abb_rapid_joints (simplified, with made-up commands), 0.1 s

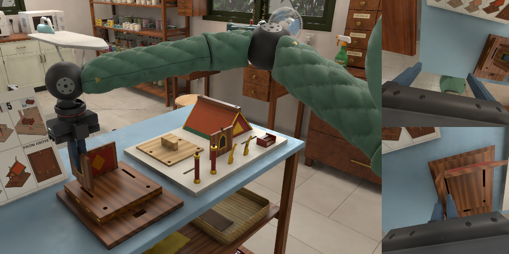R joints 109 19 -104 89 -73 83 -116, 811 58 139, 0 0 -100, 4 -100 0, 7. L joints 113 54 -93 100 -74 102 -132, 756 325 277, 0 0 -100, 0 -100 0, 110. Torso joints 451. Camera 89 321 548, 68 -61 -41, -67 -74 -1
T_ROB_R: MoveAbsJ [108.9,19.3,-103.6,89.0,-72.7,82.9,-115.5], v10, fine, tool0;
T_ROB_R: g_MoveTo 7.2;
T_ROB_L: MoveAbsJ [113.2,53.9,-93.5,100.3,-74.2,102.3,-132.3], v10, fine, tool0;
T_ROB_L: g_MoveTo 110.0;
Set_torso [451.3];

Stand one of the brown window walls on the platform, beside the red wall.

T_ROB_R: MoveAbsJ [108.1,19.3,-103.9,89.3,-73.5,82.2,-115.1], v150, fine, tool0;
T_ROB_R: g_MoveTo 0.2;
T_ROB_L: MoveAbsJ [113.2,53.9,-93.5,100.4,-74.2,102.3,-132.3], v10, fine, tool0;
